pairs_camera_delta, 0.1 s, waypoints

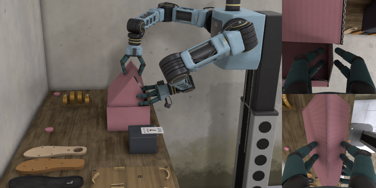R -43 -111 1645, -8 94 32, 99 5 11, 57, tips 19 -37 131, 19 37 131, -19 37 131, -19 -37 131. L -5 16 1523, -96 28 -1, 12 36 -92, 25, tips 18 22 131, 19 -20 131, -19 -20 131, -19 21 131. Base. Camera 677, 0 -94 -33

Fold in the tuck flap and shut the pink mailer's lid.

R: position x=-2 y=+0 z=+1 rotation rx=-0.1 ry=+0.1 rz=+0.4 grip=-3 thumb thumb_x=+0 thumb_y=+0 thumb_z=+0 index index_x=+0 index_y=-3 index_z=+0 middle middle_x=+0 middle_y=-3 middle_z=+0 ring ring_x=+0 ring_y=+0 ring_z=+0 | L: position x=-1 y=+0 z=+1 rotation rx=-0.1 ry=+0.1 rz=-0.2 grip=-1 thumb thumb_x=+0 thumb_y=-1 thumb_z=+0 index index_x=+0 index_y=+0 index_z=+0 middle middle_x=+0 middle_y=+1 middle_z=+0 ring ring_x=+0 ring_y=+0 ring_z=+0 | base forward=+0 left=+0 turn_left=+0.0
